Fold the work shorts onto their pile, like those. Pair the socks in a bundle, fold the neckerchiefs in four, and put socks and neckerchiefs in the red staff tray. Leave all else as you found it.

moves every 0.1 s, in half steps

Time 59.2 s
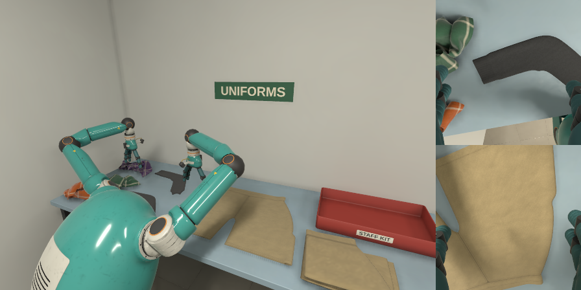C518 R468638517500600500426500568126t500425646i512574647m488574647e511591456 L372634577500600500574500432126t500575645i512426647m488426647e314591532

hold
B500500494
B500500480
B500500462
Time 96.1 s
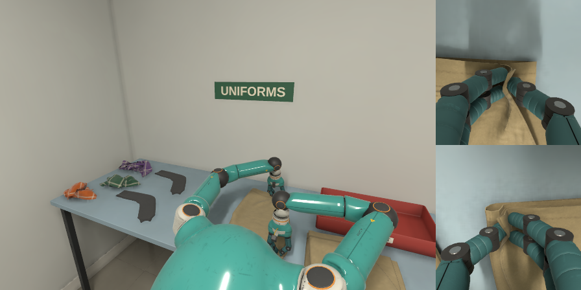C518 R555680444500600500411500546000t500491648i512507649m488507648e622617410 L577678552516594530589500455000t500507647i512492648m488490648e497630511

Rt500512495i500490495m500491496 Lm500509498
Rt500516493i500488494m500489495 Lm500509498
Rt500516493 Lt500493497i500507497m500506497
Rm500489495 Lt500489495i500509496m500508496
Lt500486493i500512495m500510494
Lm500511495
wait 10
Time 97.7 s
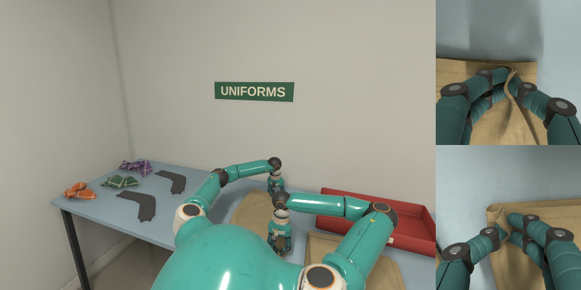C518 R555680444500600500411500546000t500492647i512507648m488506648e622617410 L577678552516594530589500455000t500507647i512493647m488492648e497630511

R503500499502500501500 L504500500501500503500
R506500496503500503500 L508498497502500505500
R512500492503500508500 L511498494503498508500
R514498491503498508500 L511500494505498509500
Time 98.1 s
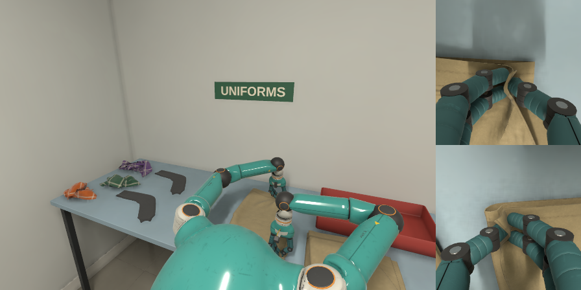C518 R556680443496600502411495546000t500492647i512507648m488506648e624617408 L579678552512594532589504455000t500507647i512493647m488492648e501629510

R514498491503498508500 L514498492505498509500
R511500494503500508500 L511498494503498508500
R509500495 L508498497502498505500
R506498496501500503500 L505500498503500503500
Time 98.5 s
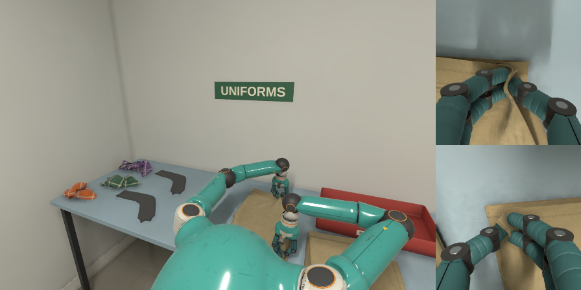C518 R558679442492600504411491545000t500492647i512507648m488506648e628619402 L581677551507593535590510457000t500507647i512493647m488492648e506629508

L503500499501500503500
hold
hold
hold
R503502499t500510495i500491496m500493496 L501500498t500491495i500507496m500507496
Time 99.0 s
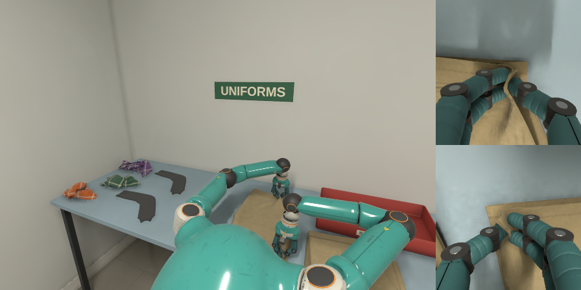C518 R558679442491600504411490545000t500492647i512507648m488506648e628619402 L581677550506593535589511456000t500507646i512493647m488492648e507628507

R505502498t500494499i500507499m500508499 L503500497t500507499i500492500m500492499
R508502497t500475499i500523499m500523499 L505500498t500525500i500475500m500476500
R508500497502500501500t500470499i500529499m500530499 L506500496t500528500i500475500m500475500
R506500496t500474499i500526499m500526499 L506502496t500526499i500475499m500475499
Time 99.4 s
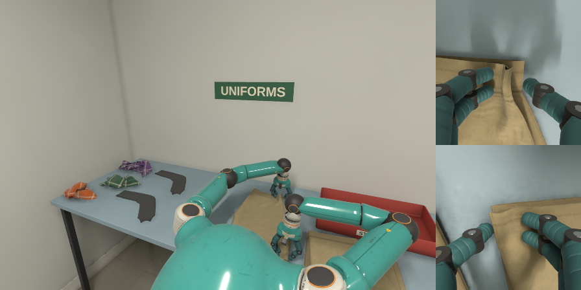C518 R560680441491599505411490545041t500469646i512528648m488528647e629619400 L582677550506593535589511456040t500530646i512472647m488472648e507628507

R506500496m500515499 L505502498t500514499i500486499m500486499
L504502500
R503498499 L503498497501500498500t500502500
R504482500498498499500 L502482494499498497500i500499500
